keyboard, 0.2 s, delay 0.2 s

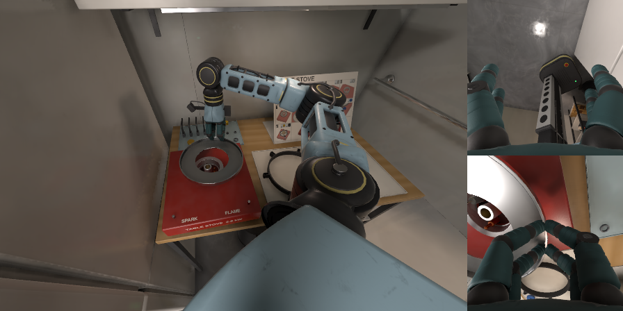R -61 388 452, 0 100 -8, 12 8 99, 0, tips 19 -6 130, 19 5 131, -19 6 130, -19 -6 131. L -376 262 -363, -1 100 -8, -28 8 96, 112, tips 19 66 131, 19 -66 131, -19 -66 131, -19 66 131. Base. Head -50 47. Camera 1395, 0 74 68, 100 0 0

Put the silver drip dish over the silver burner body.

R> f1
